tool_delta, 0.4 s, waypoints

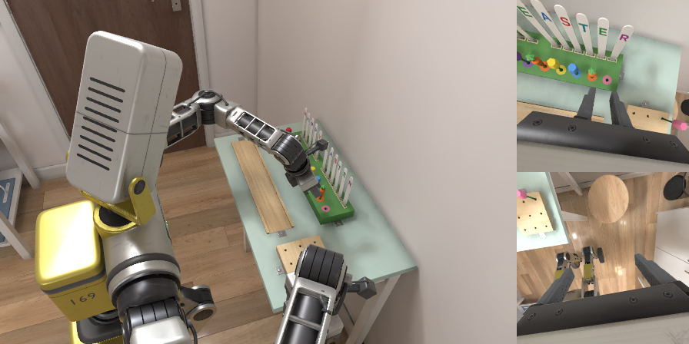R 92 685 268, 0 100 0, 37 0 -93, 110. L 169 821 722, 44 88 15, 30 2 -95, 27. Base. Camera 947, 1 72 69, 100 -1 0

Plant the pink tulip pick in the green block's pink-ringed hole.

R500500500 L468644479498503499500 B500500500
